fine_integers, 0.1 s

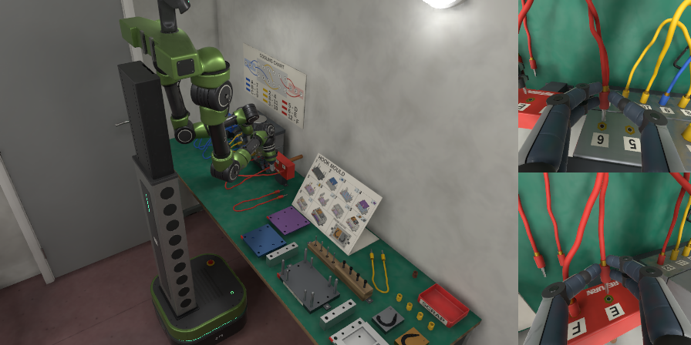R 453 -32 948, 7 34 -94, 1 94 34, 8, tips 0 -13 144, 12 10 146, -12 13 146. L 456 147 992, 7 -8 -99, 2 100 -8, 8, tips 0 13 144, 12 -11 147, -12 -13 146. Base. Camera -520 -1490 2150, 44 69 -57, 84 -54 -1
45255,-3193,94766,287,30234,5275,777,0,-1317,14395,1152,1021,14609,-1151,1319,14621,45586,14673,99230,207,30657,-1269,773,0,1294,14379,1151,-1123,14672,-1152,-1254,14638,0,0,0

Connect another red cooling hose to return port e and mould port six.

45384,-3163,94803,300,30299,5265,0,0,586,13483,1152,-607,13867,-1151,-354,13929,45684,14663,99270,344,30765,-1262,0,0,-608,13433,1152,592,13881,-1152,413,13929,-8,0,1
